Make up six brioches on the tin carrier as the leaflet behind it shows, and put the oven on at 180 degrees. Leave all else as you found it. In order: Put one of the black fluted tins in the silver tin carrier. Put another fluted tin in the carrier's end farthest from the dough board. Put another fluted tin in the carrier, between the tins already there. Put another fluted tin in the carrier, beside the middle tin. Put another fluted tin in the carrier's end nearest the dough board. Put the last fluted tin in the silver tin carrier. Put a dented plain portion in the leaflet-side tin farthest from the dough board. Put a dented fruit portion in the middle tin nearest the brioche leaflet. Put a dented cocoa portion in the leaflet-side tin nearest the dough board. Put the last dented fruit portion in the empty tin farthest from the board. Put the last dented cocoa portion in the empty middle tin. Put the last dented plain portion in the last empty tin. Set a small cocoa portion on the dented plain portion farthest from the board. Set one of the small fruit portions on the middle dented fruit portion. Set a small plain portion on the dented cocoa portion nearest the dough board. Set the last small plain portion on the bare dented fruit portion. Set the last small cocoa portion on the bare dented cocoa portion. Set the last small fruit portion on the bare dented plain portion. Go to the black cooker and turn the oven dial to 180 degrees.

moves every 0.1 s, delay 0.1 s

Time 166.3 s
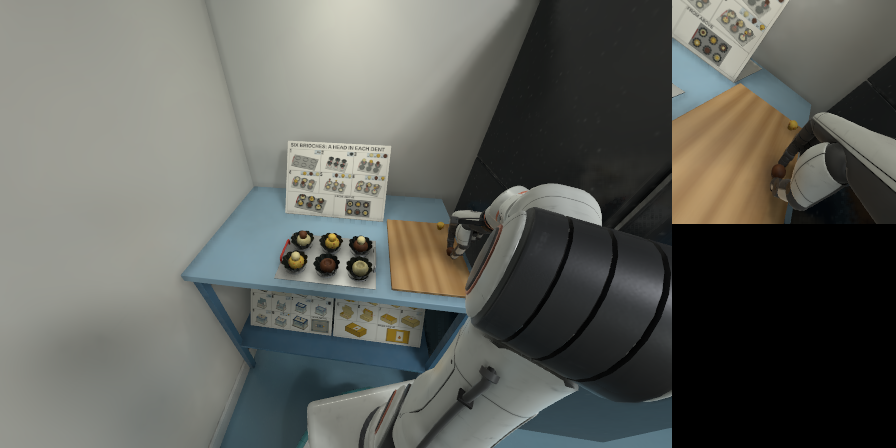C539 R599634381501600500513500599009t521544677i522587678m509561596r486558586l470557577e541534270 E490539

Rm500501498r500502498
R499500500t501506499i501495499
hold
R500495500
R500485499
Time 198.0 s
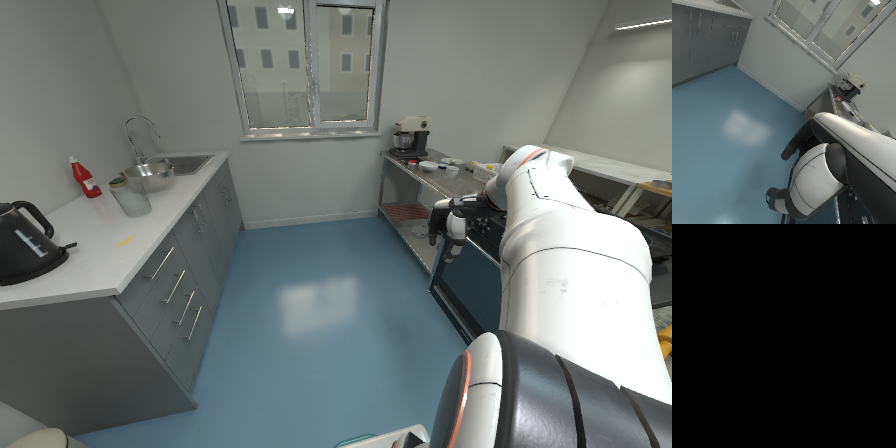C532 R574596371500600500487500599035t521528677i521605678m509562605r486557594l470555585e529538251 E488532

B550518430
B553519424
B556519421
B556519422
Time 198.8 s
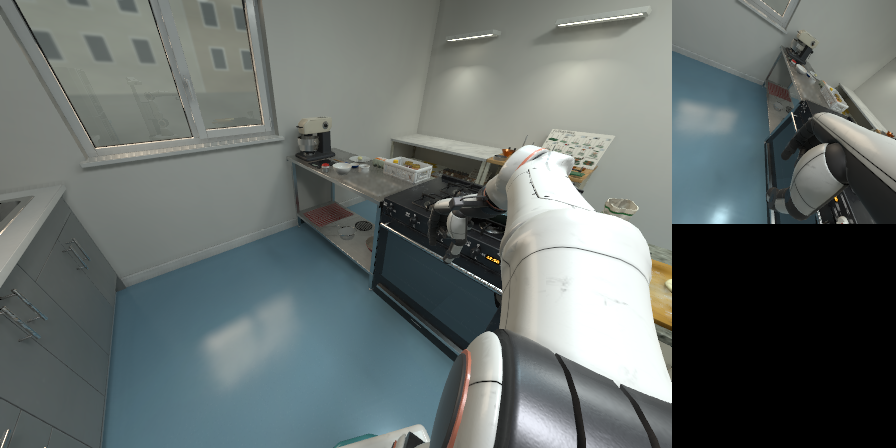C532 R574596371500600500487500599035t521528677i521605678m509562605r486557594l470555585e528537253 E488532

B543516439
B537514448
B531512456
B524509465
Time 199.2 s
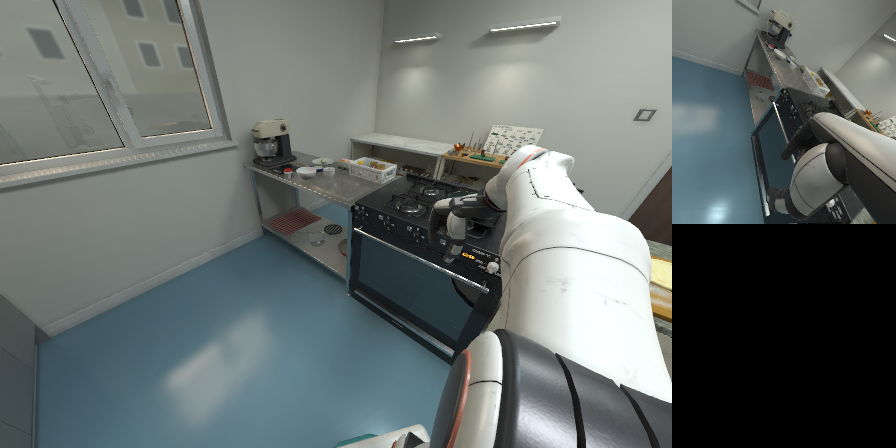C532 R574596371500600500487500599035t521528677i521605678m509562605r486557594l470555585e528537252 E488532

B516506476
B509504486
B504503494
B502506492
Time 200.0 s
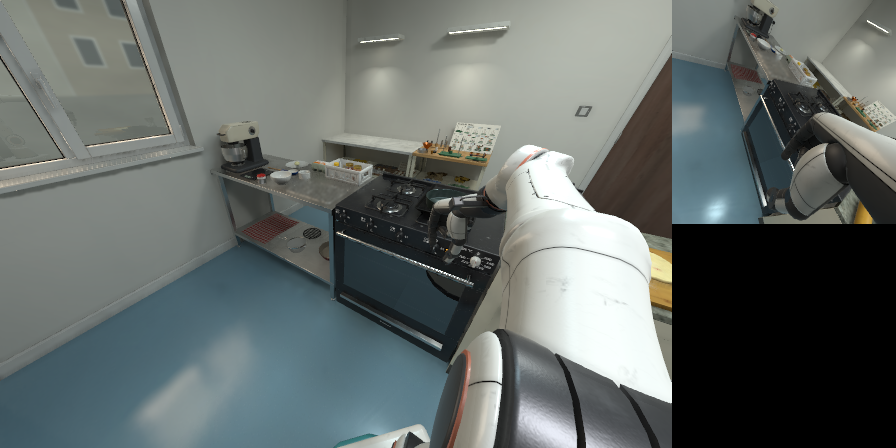C532 R574596371500600500487500599035t521528677i521605678m509562605r486557594l470555585e527538253 E488532

B512539444
B514544437
B516548431
B517550427
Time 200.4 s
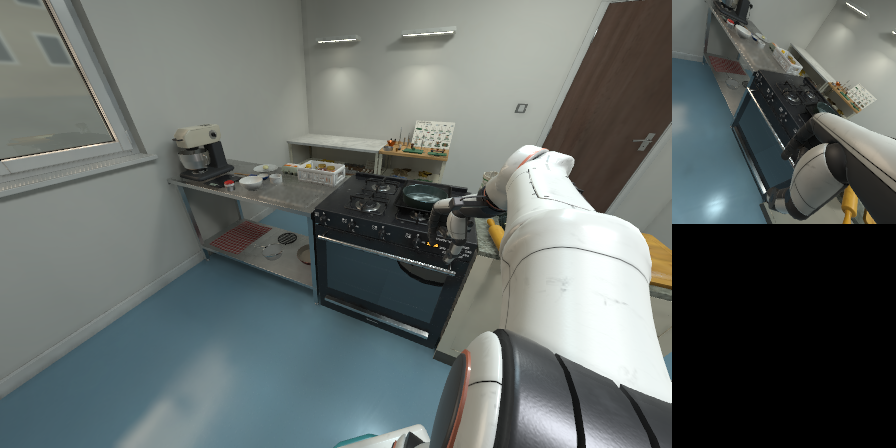C532 R574596371500600500487500599035t521528677i521605678m509562605r486557594l470555585e527538253 E488532

B518552424
B518554421
B518553422
B518552425
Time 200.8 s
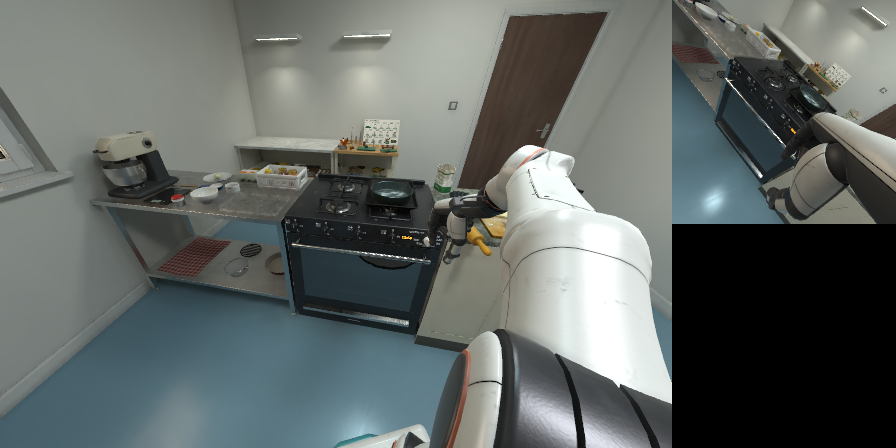C532 R574596371500600500487500599035t521528677i521605678m509562605r486557594l470555585e528537253 E488532

B517550428
B515547431
B514542438
B512538445
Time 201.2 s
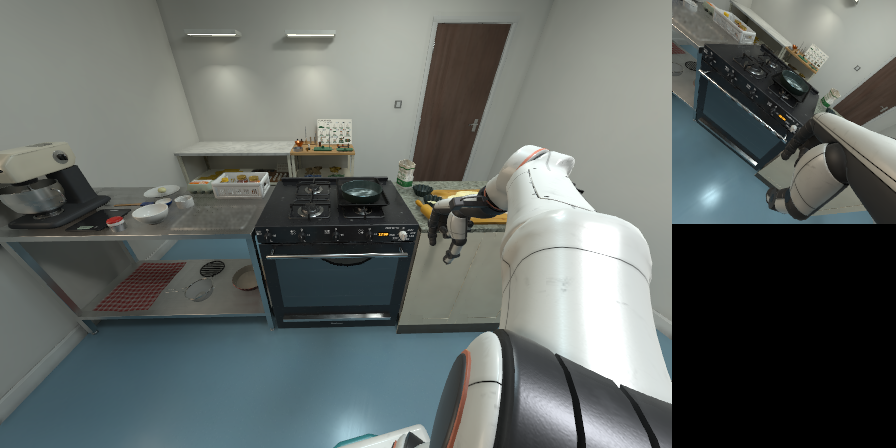C532 R574596371500600500487500599035t521528677i521605678m509562605r486557594l470555585e530537252 E488532

B510533453
B508526463
B506519472
B503512483
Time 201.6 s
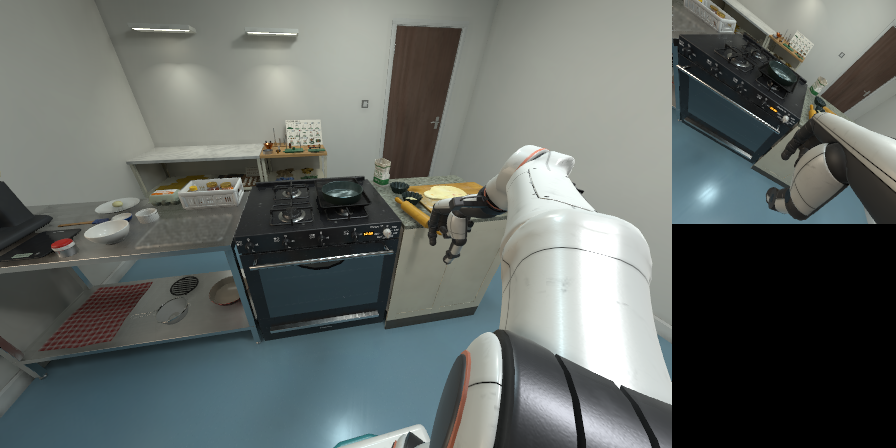C532 R574596371500600500487500599035t521528677i521605678m509562605r486557594l470555585e528537253 E488532

B501505493
hold
hold
hold
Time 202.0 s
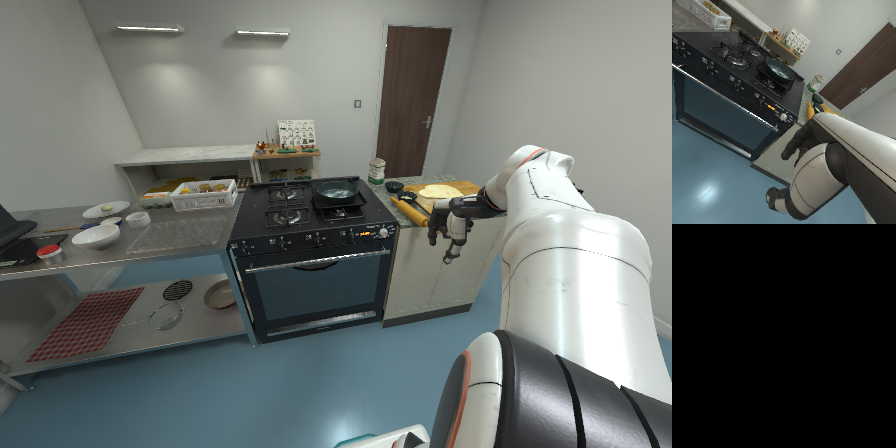C532 R574596371500600500487500599035t521528677i521605678m509562605r486557594l470555585e527538253 E488532

hold
R496503505500502504500
R491506511501505508500
R485510517501507513500
R481512521501510517500
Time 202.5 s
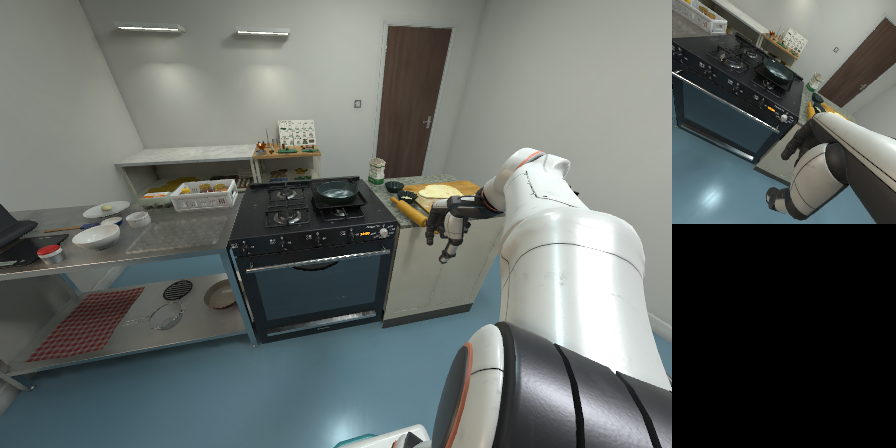C532 R571598374491600501492498600035t521528677i521605678m509562605r486557594l470555585e529537255 E488532

R478515527500513522500
R476515529500514524500
R477515530499516526500
R479514529498516526500
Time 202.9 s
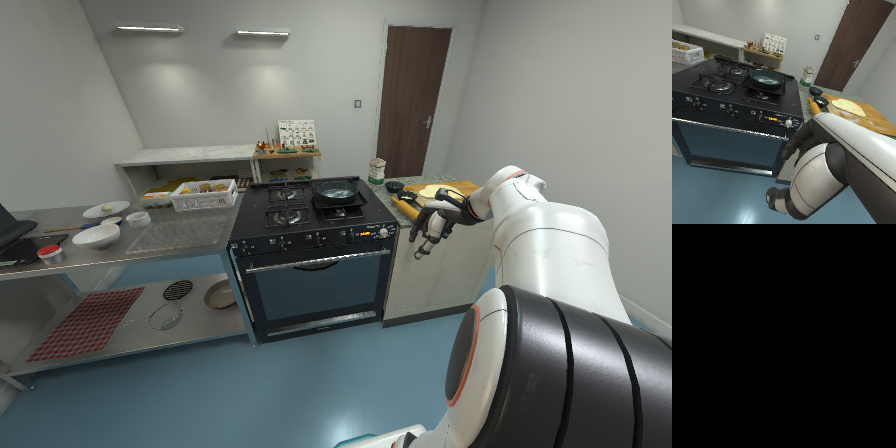C532 R559604386459591504511501599035t521528677i521605678m509562605r486557594l470555585e534537263 E488532

R480514528497517526500
R482514528496518526500
R485514528496518525500
R488515527495519525500
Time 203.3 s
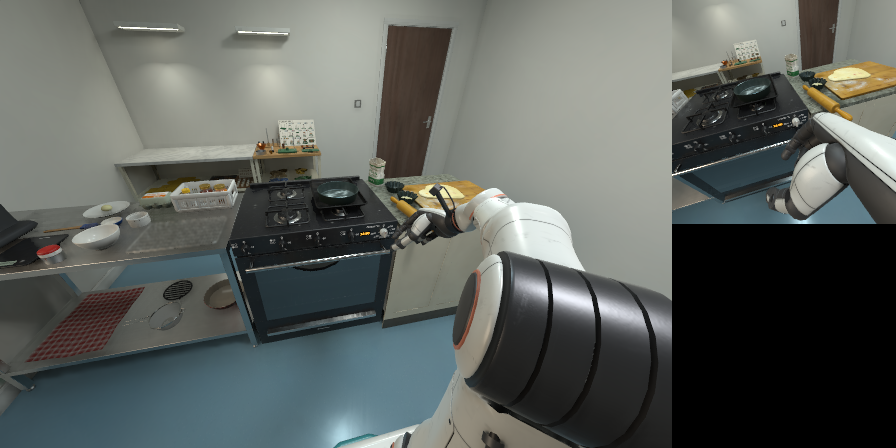C532 R549609398432572511530514594035t521528677i521605678m509562605r486557594l470555585e538537270 E488532

R491516525494519525500
R493517525493519526500
R495518524492520526500
R497520523491520525500
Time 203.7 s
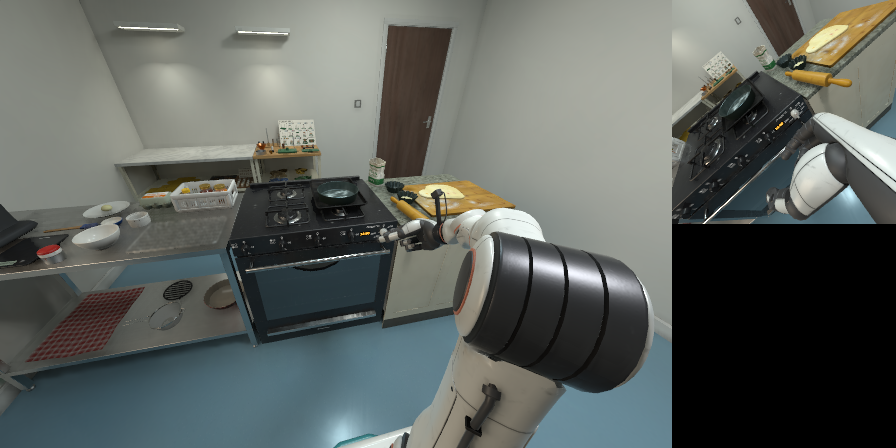C532 R544615412413540528545542579035t521528677i521605678m509562605r486557594l470555585e543540282 E488532

R500522521490520524500
R502524520490520524500
R503528518489520524500
R505530516489520524500
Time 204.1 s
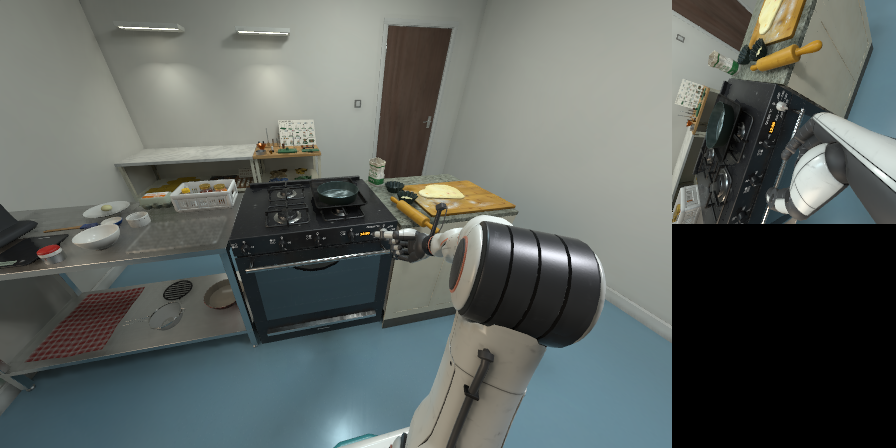C532 R543624423414513550543570557035t521528677i521605678m509562605r486557594l470555585e547543291 E488532

R507533514488521524500
R508535511487521523500
R508538508487522522500
R509542506487522522500
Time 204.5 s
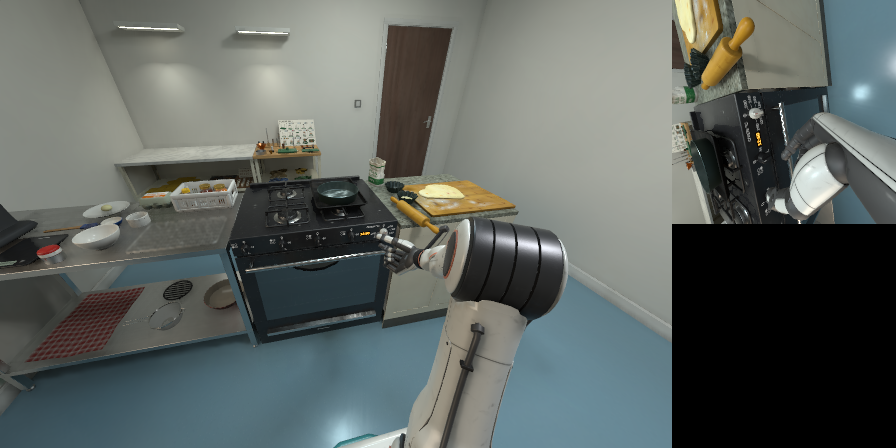C532 R547638431432495573526592531035t521528677i521605678m509562605r486557594l470555585e549547299 E488532

R510544502486522522500
R510545499486522521500
R509542496488520519500
R507538494489517516500
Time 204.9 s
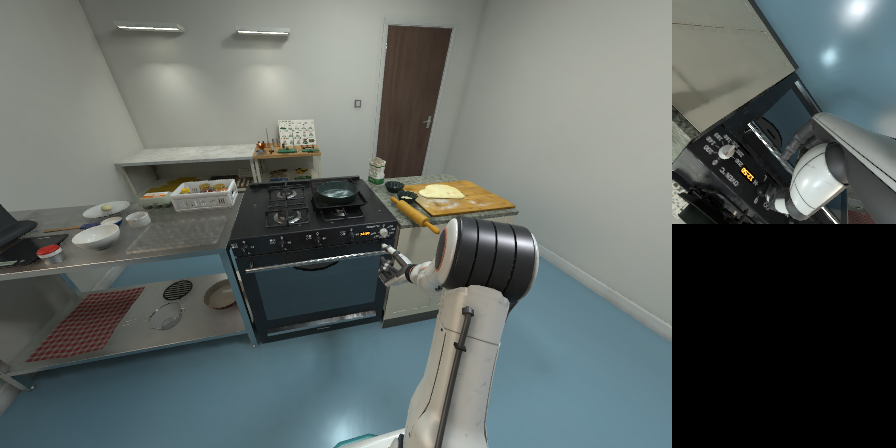C532 R553655433457493590503600509035t521528677i521605678m509562605r486557594l470555585e550550306 E488532

R505529494491513512500
R503519495494509508500
R502509497496505504500
R501503498
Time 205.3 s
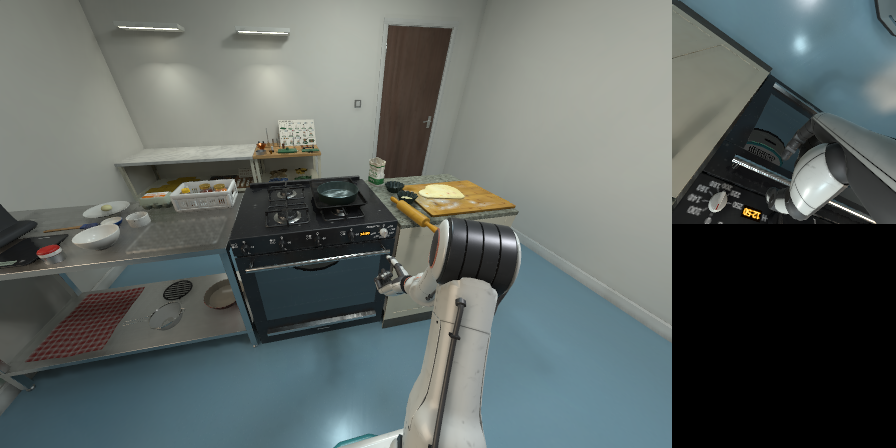C532 R556669432478499597484599498035t521528677i521605678m509562605r486557594l470555585e551554311 E488532

hold
hold
hold
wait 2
R500498499
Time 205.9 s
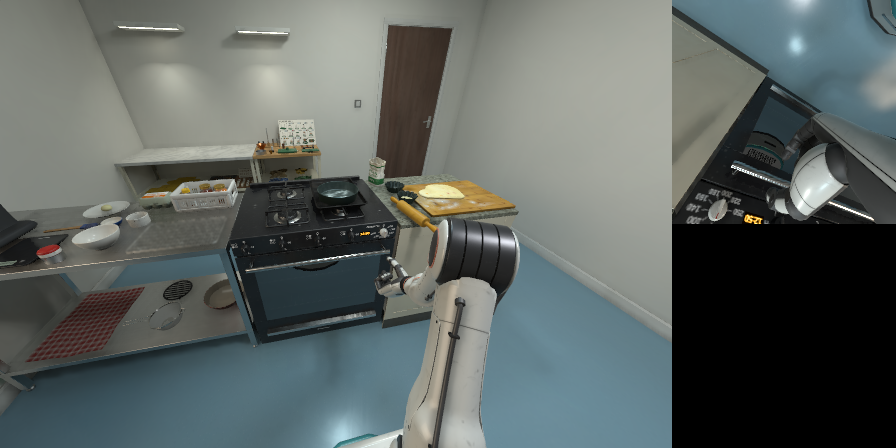C532 R557670432479500598483598496035t521528677i521605678m509562605r486557594l470555585e551554311 E488532

hold
hold
hold
R503494506
R508489515
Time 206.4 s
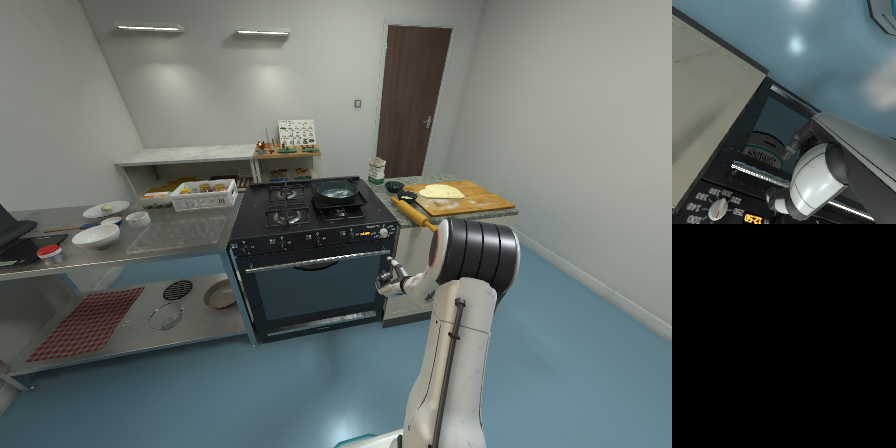C532 R557670431479500598483598496035t521528677i521605678m509562605r486557594l470555585e551554311 E488532

R512483524
R515479531
R515479531501500500500
R514481527
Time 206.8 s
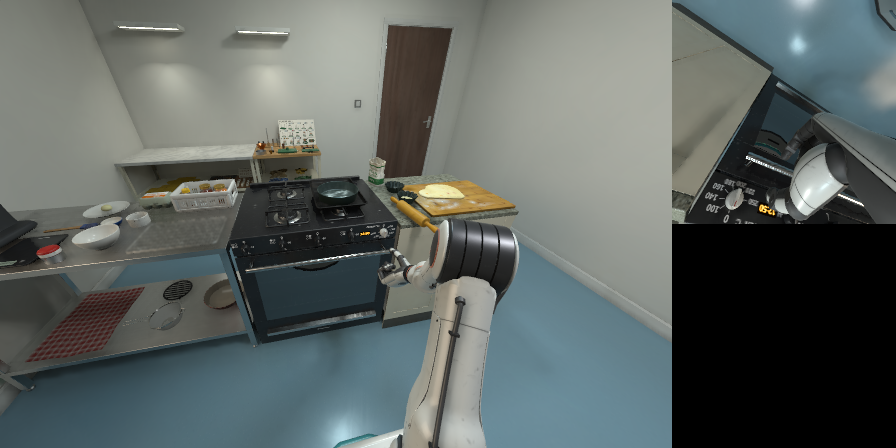C532 R562662444479500598483598496035t521528677i521605678m509562605r486557594l470555585e552556313 E488532

R510486519
R506489513
R503495505
hold
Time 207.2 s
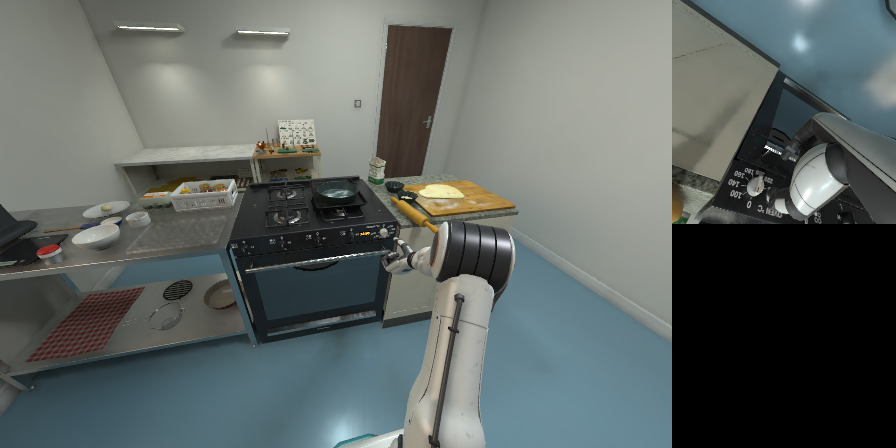C532 R566657451479500598483598496035t521528677i521605678m509562605r486557594l470555585e553557315 E488532

R500499499
hold
hold
hold
R497498507
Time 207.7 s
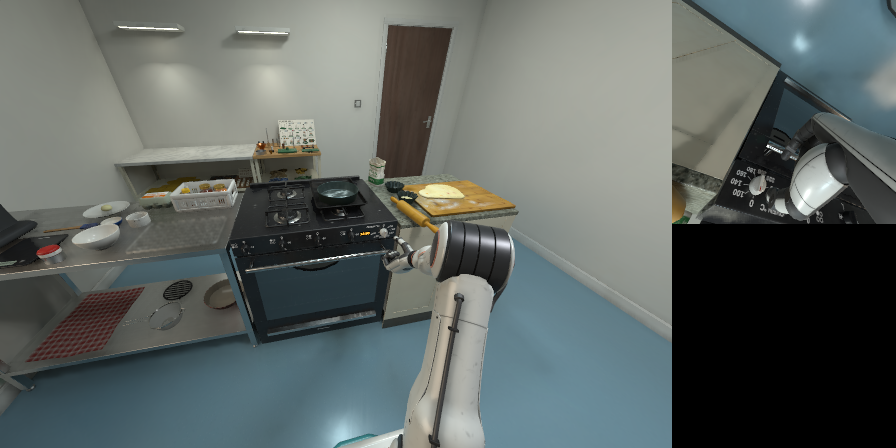C532 R566657452479500598483598497035t521528677i521605678m509562605r486557594l470555585e553558315 E488532

R495498517
R493499526
R493500531500500499500
R493499529
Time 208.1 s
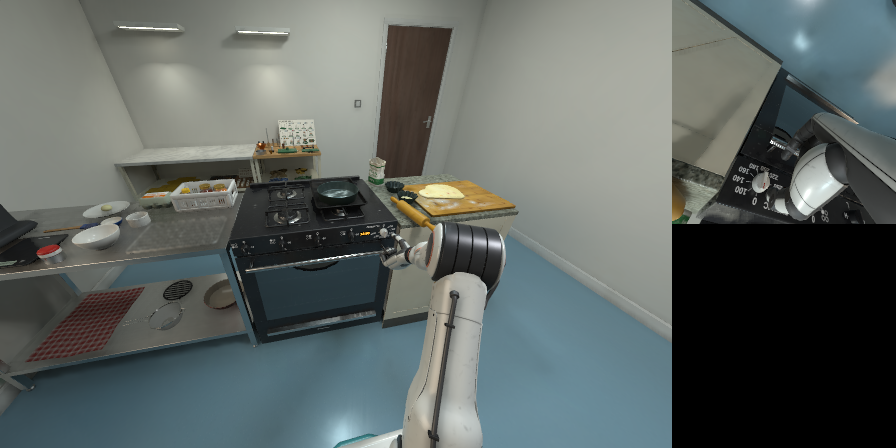C532 R564657459479500598483598497035t521528677i521605678m509562605r486557594l470555585e553561319 E488532

R494498523
R496498519
R496499519
R496499516
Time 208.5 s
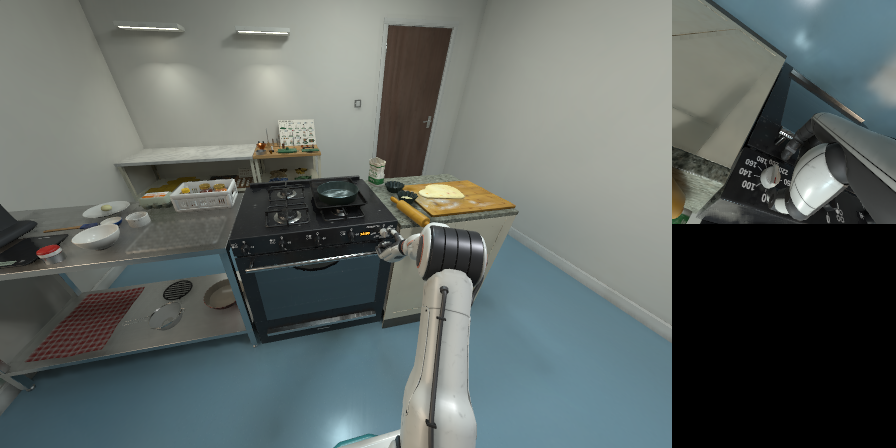C532 R562657470479500598484599497035t521528677i521605678m509562605r486557594l470555585e552567325 E488532

R497499512
R499498506
hold
hold
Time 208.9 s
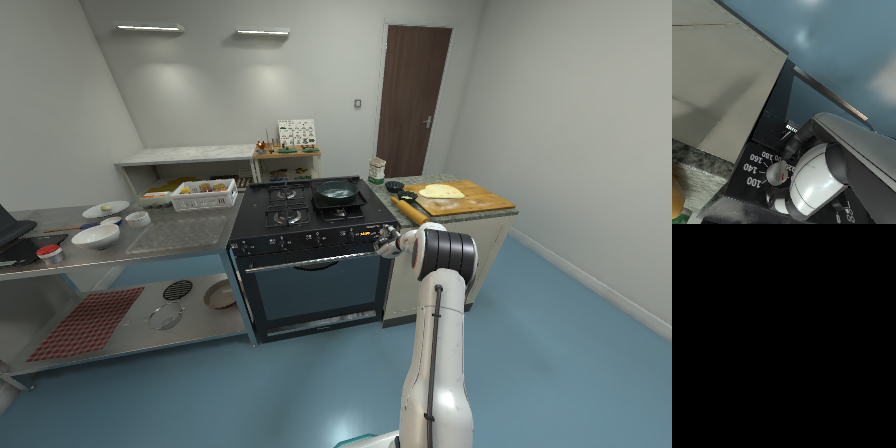C532 R561657476479500598484599497035t521528677i521605678m509562605r486557594l470555585e551570328 E488532

Rt500504500i500495500
Rt500510500i500490500
Rt500513500i500486500
Rt500512500i500487500
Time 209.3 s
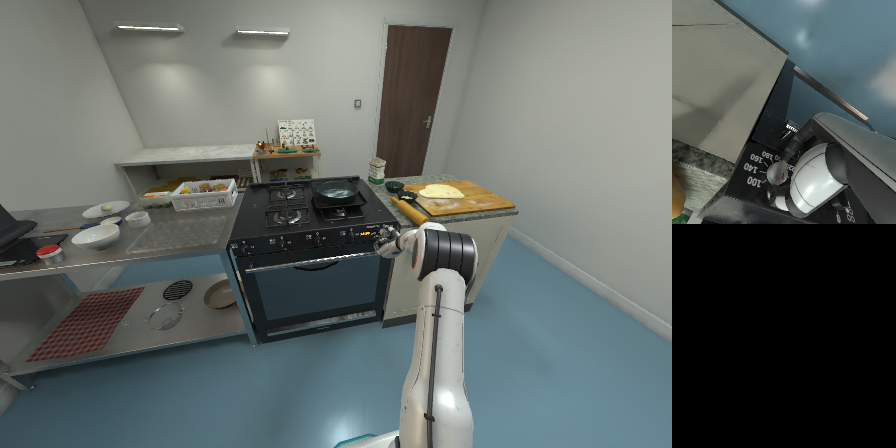C532 R561657476479500598484599497024t521535677i521598679m509562605r486557594l470555585e551570328 E488532

Rt500504499i500492499
Rt501503499i501494498
Rt501510497i502488496m500500497r500501497l500501497
Rt502517495i503481494m500499495r500500496l501501496
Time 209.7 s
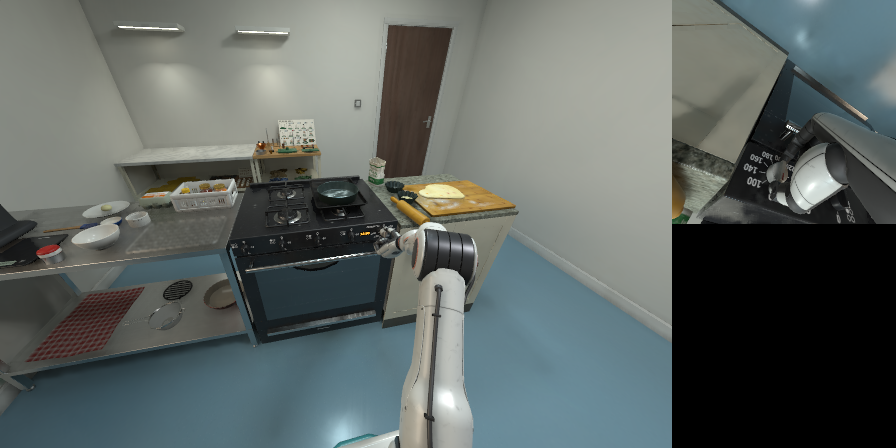C532 R561657476479500598484599497016t521540677i522592678m509562605r486557593l470556584e551570328 E488532

Rt502519495i503480494m500500495r500500496
Rt501518495m500500495r500500496l501501496
Rm500500496r500500496
Rm500500496r500501496l501501497
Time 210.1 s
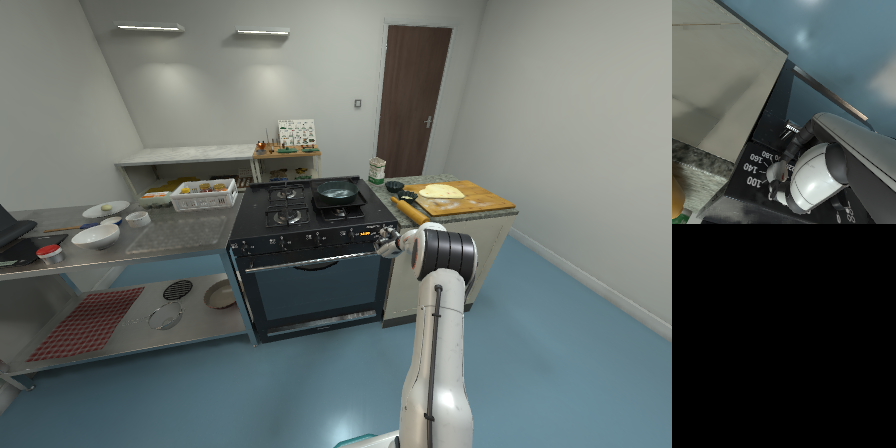C532 R561657476479500598484599497015t522541676i522591678m509562598r486557587l470557579e551570328 E488532

Rm500500496r500501496l500501497
R500499499500500501500m500500496r500501496l500501497
R500499499498500508500m500500496r500501496l500501497
R500498499497500517500m500500496r499501497l500501497
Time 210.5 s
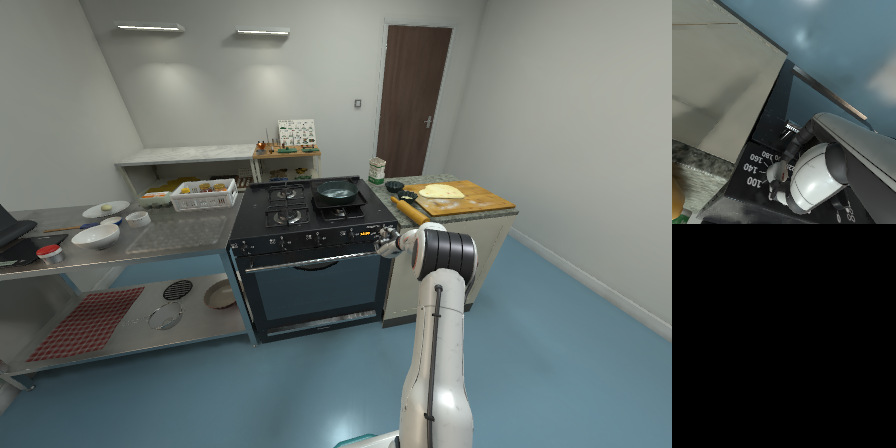C532 R561657476479500598478598495015t521541676i522591678m509562593r486558582l470558575e552571329 E488532

R500499499495500526500
R500499499494500534500m500501497r499502498
R500499499493500537500
R500499499493499538500
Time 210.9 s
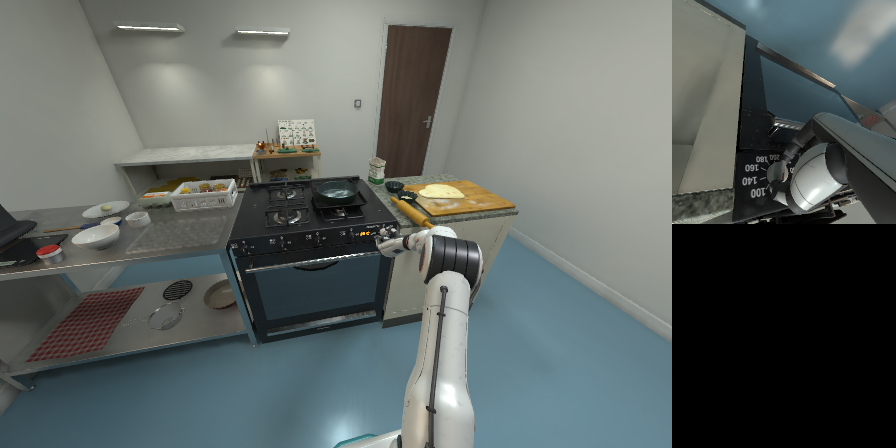C532 R560657476480501598442581487015t521540676i522591678m509563589r485560580l469559573e557576331 E488532

R501499499494499538500
R501499499494500538500
R500499499494500538500
R500499499495500537500
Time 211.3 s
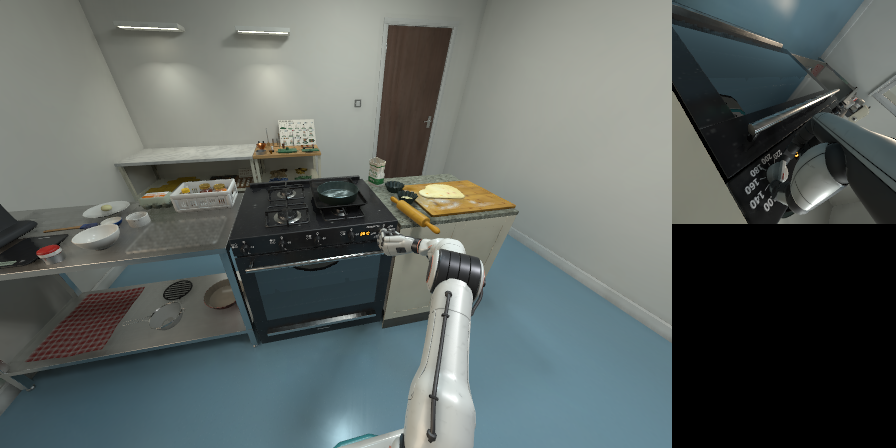C532 R561657476480502598408534480015t521540676i522591678m509563589r485560580l469559573e565589336 E488532

R500499499495500537500
R500500499494500538500
R500500499494501539500
R500500499494501538500
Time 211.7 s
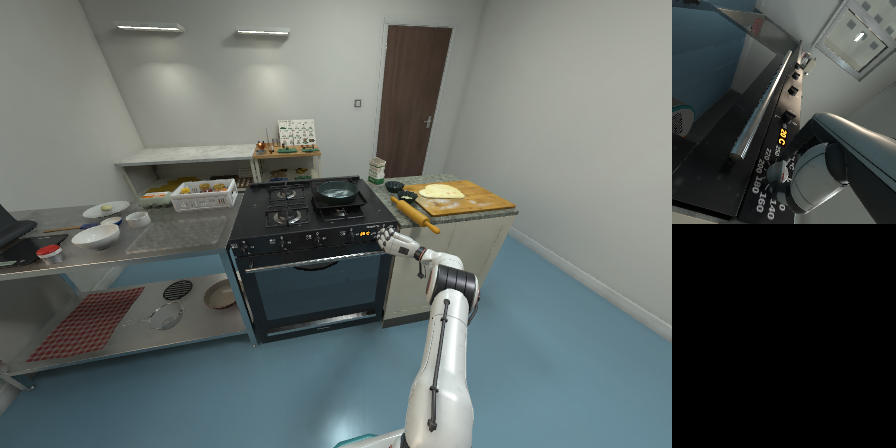C532 R560657476479502598407469480016t521540676i522591678m509563589r485560580l469559573e570607340 E488532

R500500499494501538500
R500500499494501537500
R499500499494501538500
R499501499494502537500
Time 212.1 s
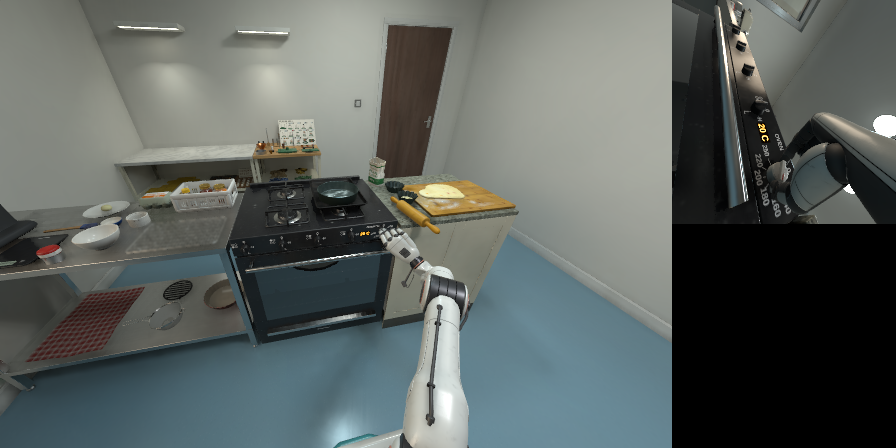C532 R561657476477501597439422487016t521540676i522590678m509563589r485560580l469559573e567617343 E488532

R499500499495502529500t503518496i502482495m500501500r500501499
R499500499496502521500
R499500499498501511500
R499500499
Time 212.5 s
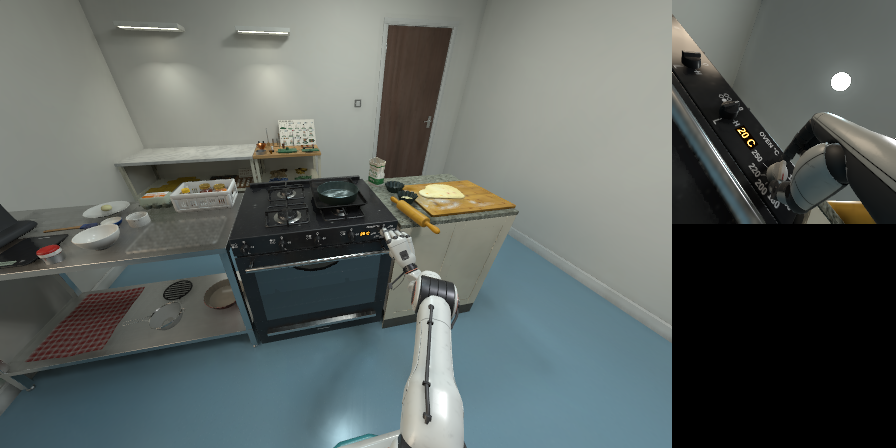C532 R561657476478500598467406493016t522540677i521591678m509564588r486561579l469559573e564618345 E488532

hold
R499500499500501500500
hold
hold
